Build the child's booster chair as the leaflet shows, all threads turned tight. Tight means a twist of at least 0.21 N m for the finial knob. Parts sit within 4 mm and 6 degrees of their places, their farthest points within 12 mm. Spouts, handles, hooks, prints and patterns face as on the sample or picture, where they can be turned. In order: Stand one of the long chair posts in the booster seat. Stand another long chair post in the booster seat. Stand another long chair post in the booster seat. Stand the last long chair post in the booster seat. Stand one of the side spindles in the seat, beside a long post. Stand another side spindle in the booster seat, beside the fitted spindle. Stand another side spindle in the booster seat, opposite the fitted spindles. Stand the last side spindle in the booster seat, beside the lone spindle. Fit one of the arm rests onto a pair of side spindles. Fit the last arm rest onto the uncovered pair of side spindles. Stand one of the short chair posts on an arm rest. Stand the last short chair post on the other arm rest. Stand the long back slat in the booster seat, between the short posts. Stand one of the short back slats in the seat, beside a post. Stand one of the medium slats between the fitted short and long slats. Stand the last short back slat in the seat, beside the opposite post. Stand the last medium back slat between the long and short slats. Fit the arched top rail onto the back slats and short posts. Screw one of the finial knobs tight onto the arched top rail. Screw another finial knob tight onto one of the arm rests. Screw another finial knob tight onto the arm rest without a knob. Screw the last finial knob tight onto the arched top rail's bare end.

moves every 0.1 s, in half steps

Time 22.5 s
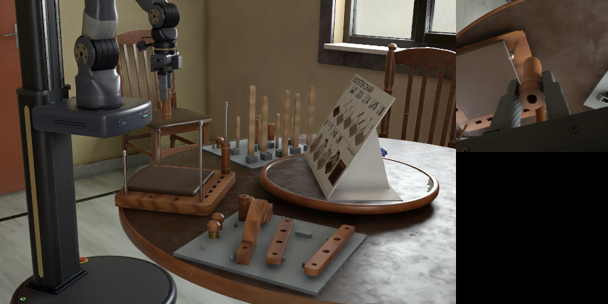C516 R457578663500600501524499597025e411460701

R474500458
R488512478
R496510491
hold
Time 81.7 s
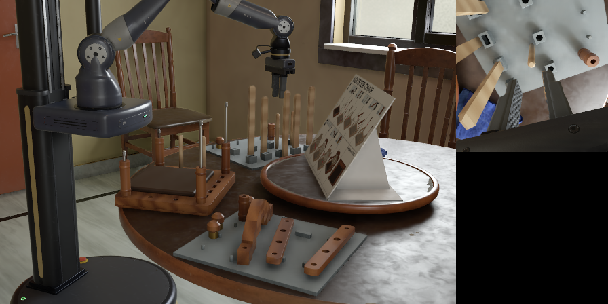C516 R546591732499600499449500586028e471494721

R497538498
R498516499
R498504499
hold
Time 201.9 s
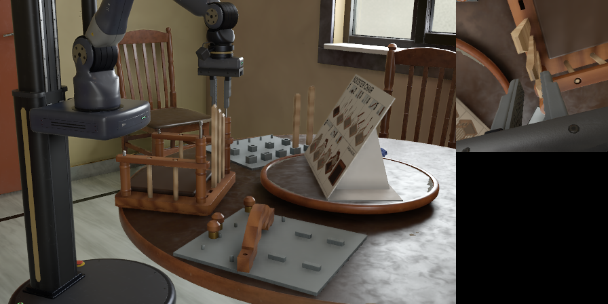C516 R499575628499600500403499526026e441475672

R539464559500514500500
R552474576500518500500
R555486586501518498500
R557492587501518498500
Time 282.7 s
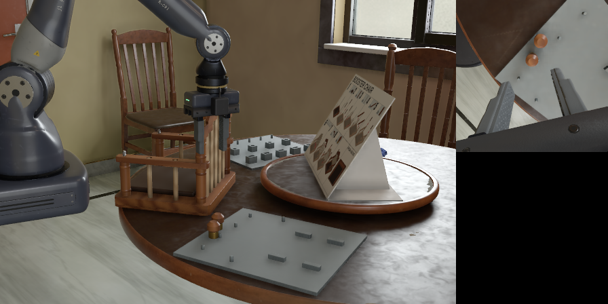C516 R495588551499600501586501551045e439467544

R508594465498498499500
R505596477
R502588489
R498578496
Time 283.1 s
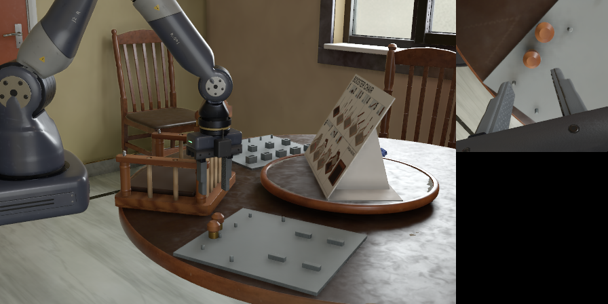C516 R496609546499600500586501551045e455477543

R498556499
R500532500
R500514500
hold
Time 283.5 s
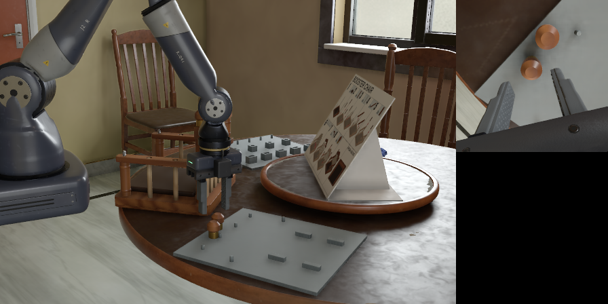C516 R496618546499600500586501551045e462482543

hold
hold
hold
R497512501
R497526501
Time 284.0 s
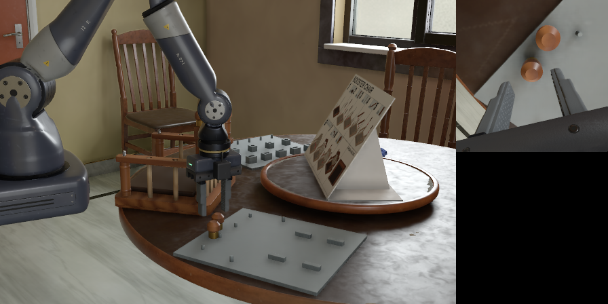C516 R496619546499600500586501551045e462483543

R498536499
R498540499
R498536499
R500526500
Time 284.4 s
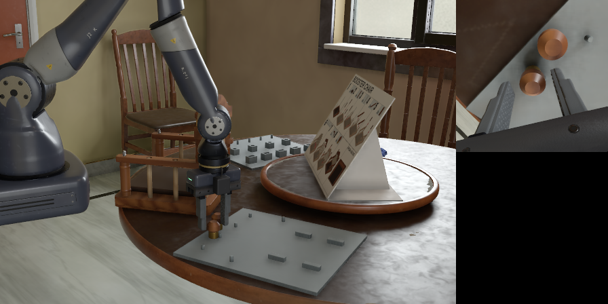C516 R496627546499600500586501551045e468489544

R500512500
hold
hold
R498498499500500500460
R498500499500500500460
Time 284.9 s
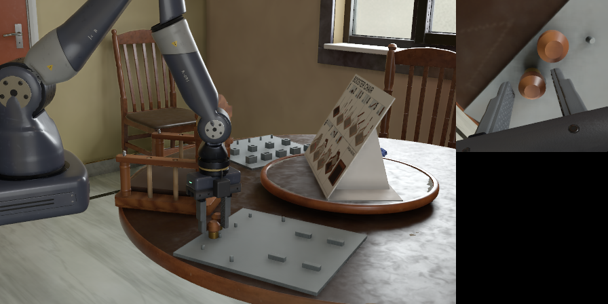C516 R496628546499600500586501551043e469490544

R500500500500500500460
R500498500500500500466
hold
hold
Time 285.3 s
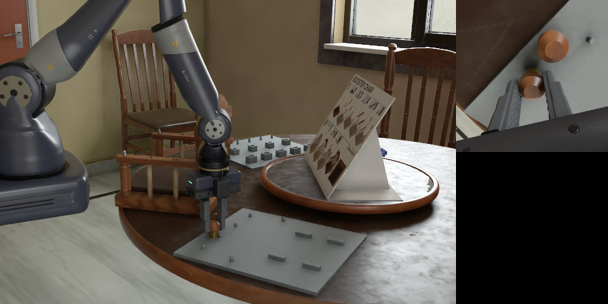C516 R496628546499600500586501551027e469490544

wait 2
R500482500
R500462500
R498438499501498498500
R494420501500496500500
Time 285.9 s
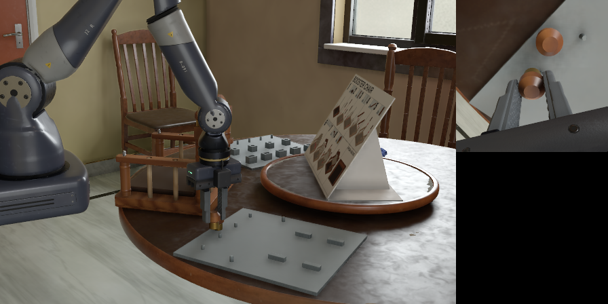C516 R496621546499600500586501552027e464484543

R488404509500490500500
R480404518500482500500
R468420525500474500500
R460444534500466500500
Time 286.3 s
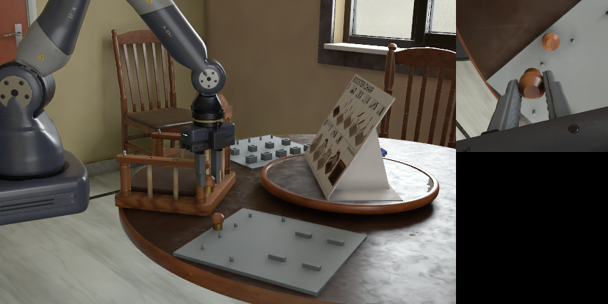C516 R492601549500600500578500562027e447472544

R458466538500462500500
R458482538500462500500
R458488538502462501500
R458490538501462503500
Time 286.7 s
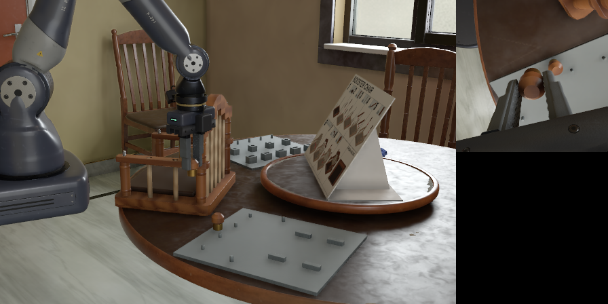C516 R483596558500600500557500582027e438467548

R458490538499462502500
R459488536500462500500
R457488535502462501500
R456488537502462501500
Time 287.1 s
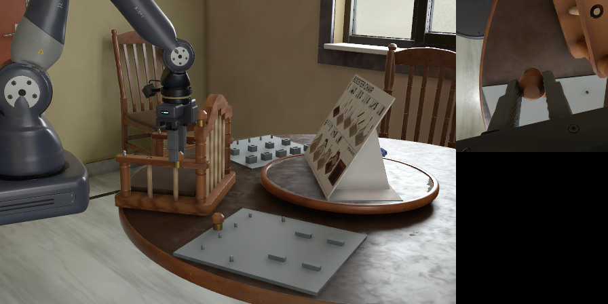C516 R474594566499600499531501595027e431464550

R456490537500462500500
R458490538500460500500
R458490538502462501500
R458488538502462501500
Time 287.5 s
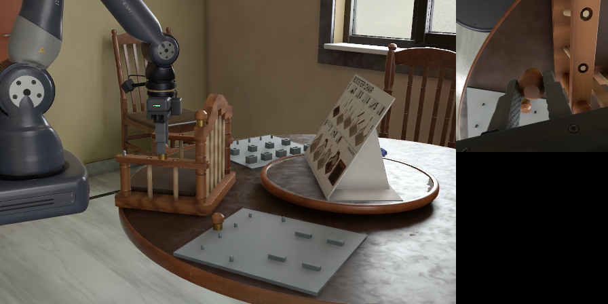C516 R464592574499600499502501600027e424463552

R458488538500462500500
R458488538500462500500
R456488537502462501500
R457488535502462501500
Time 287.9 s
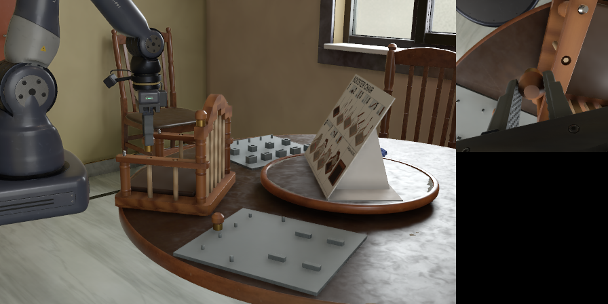C516 R455589583500600499473501596027e418461553

R459490536500462500500
R458490538500462500500
R458490538502462501500
R459490536501462503500
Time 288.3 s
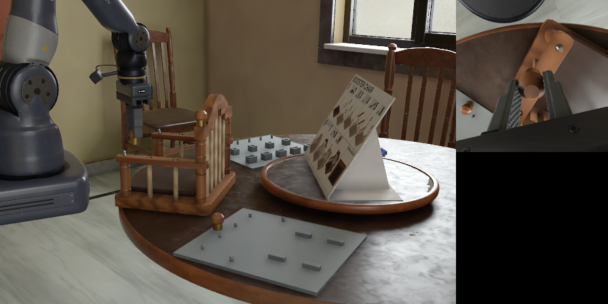C516 R446587591500600499446501584027e413460554

R461496533499466502500
R469502528500472500500
R480510518502480501500
R488514509502490501500
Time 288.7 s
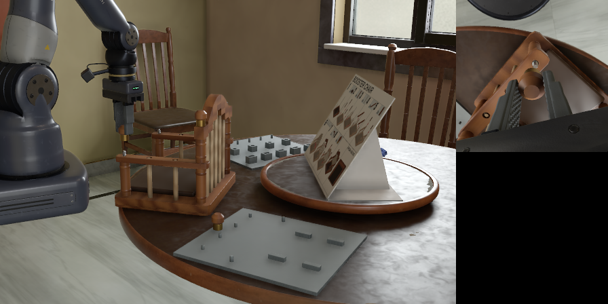C516 R439588597500600499429501571027e412461556

hold
R498502499
hold
hold
R501510498
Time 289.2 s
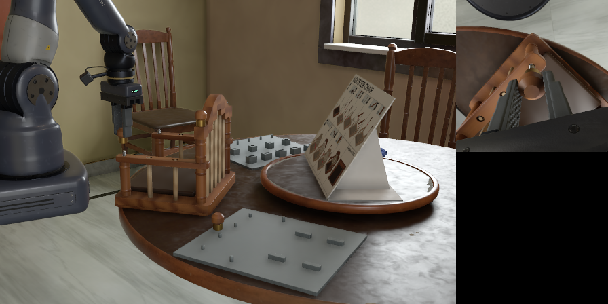C516 R438589597500600499429500570027e412461558

R501520498
R501522498500498500500
R503518499
R501514498500500500500
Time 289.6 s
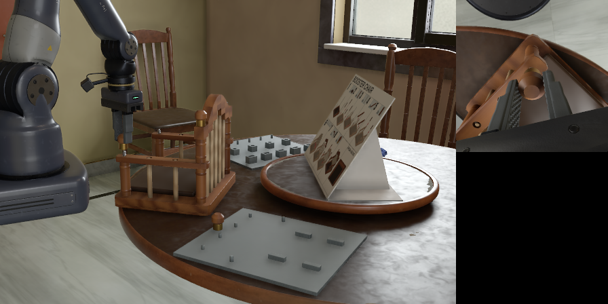C516 R439593597500600499428500569027e415462562

R500514500
R498512499
R499512497
hold
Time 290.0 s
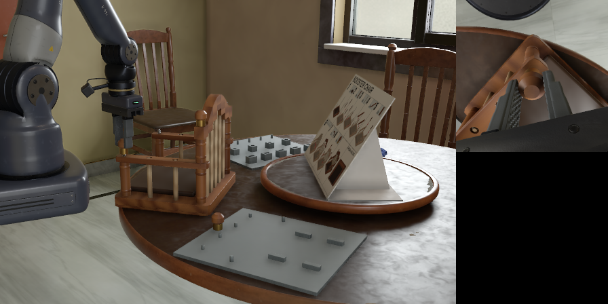C516 R439596597500600499428501570027e417463564

hold
hold
hold
R498500499500544500500
R498500499500588500500
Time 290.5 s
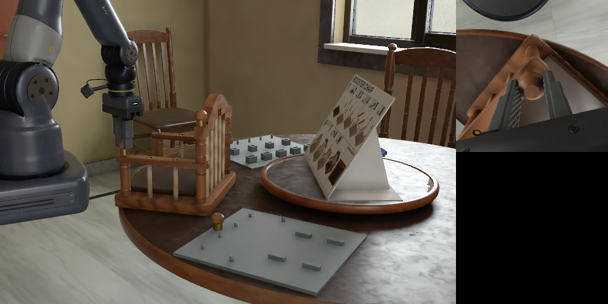C516 R439596597500600499438501578027e417463564

R498500499502602501500
R498500499500604500500
R498500499500604500500
R498500499500604500500
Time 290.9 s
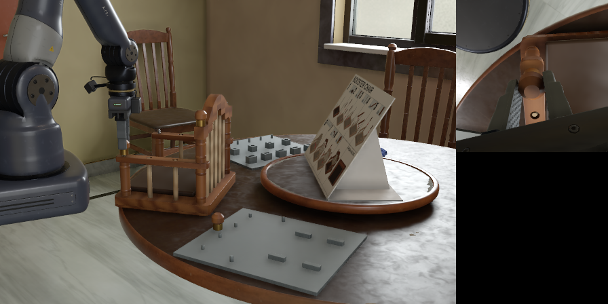C516 R439596597500600499510501599027e417463565

R498500499500604500500
R498500499500604500500
R498500499500604500500
R498500499500604500500
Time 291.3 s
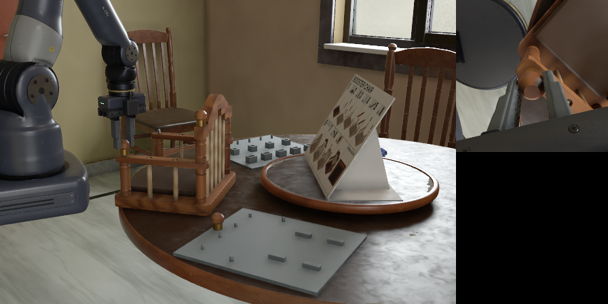C516 R439597597499600499577501564027e417464565

R498500499500604500500
R498500499500606500500
R498498499500604500500
R498500499500596500510
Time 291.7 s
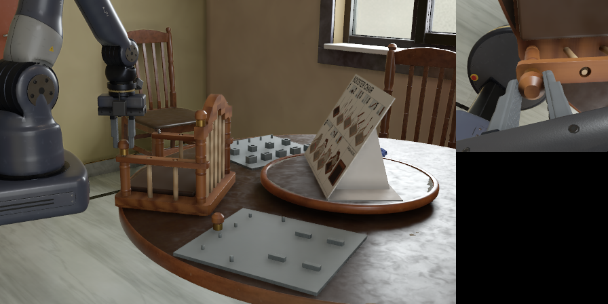C516 R439597597499600499600501491027e417464564

R498498499500562500508
hold
R501500498
R501500498500500500500
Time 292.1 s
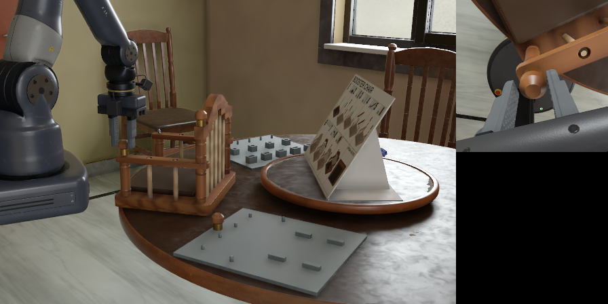C516 R438597597499600499593500464035e417463564

hold
hold
R501500498500454500500
R501500498500408500500
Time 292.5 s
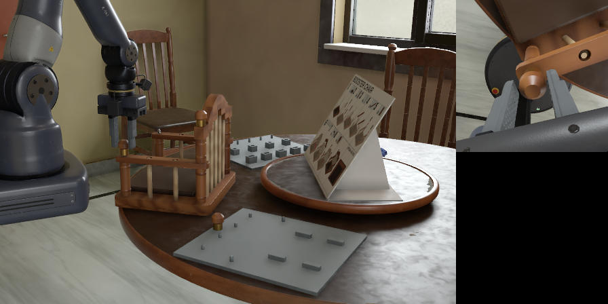C516 R439597597499600499597500477035e417464565

R501500498500390500500
R500498500500388500500
R500498500500390500500
R501500498500388500500
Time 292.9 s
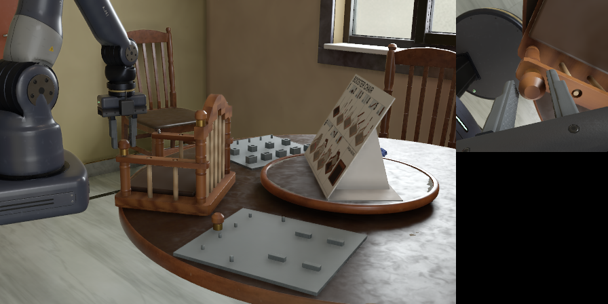C516 R439596598500600499583501556035e417464565

R499500497502388501500
R499500497502388501500
R501498498500390500500
R501498498500388500500
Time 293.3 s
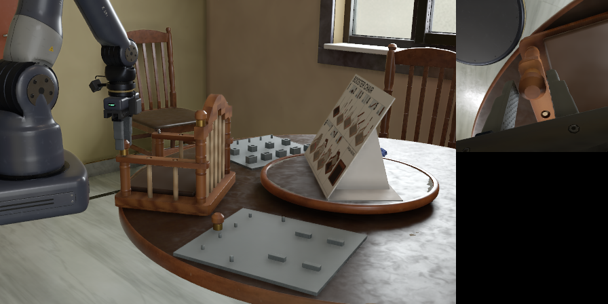C516 R439597597500600499513501599035e417463564

R500500500500390500500
R499500497500390500500
R501500498500388500500
R501500498500390500500
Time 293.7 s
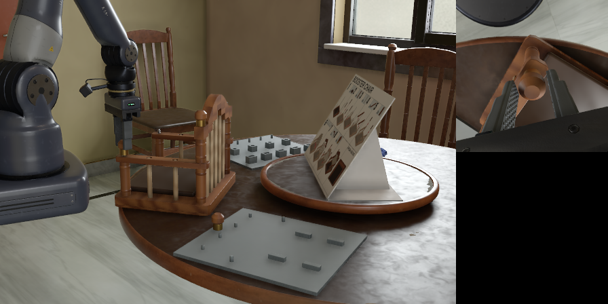C516 R439597597500600499436500577035e417463564

R500500500500390500500
R498498499500390500500
R499498497500390500500
R501500498500390500500
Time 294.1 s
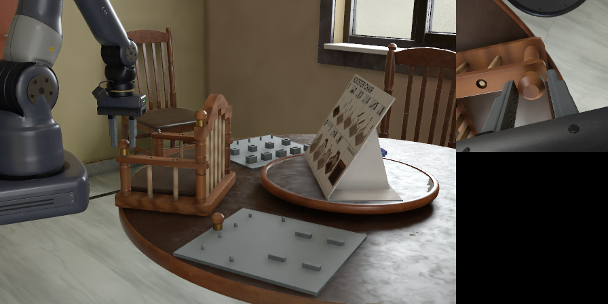C516 R439596597500600499400500505035e417463564

R501500498500388500500
R501500498500388500500
R499498497500390500500
R501498498500390500500
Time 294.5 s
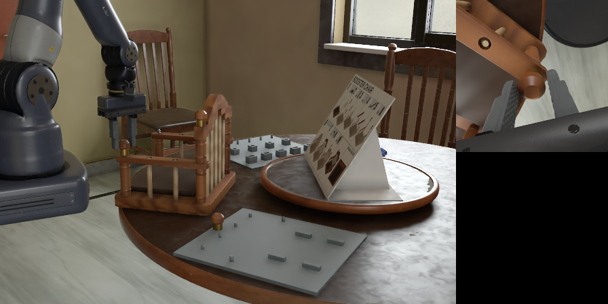C516 R439597597500600499430499429035e417463564

R500500500500388500500
R500500500500388500500
R499500497500390500500
R499498497500390500500
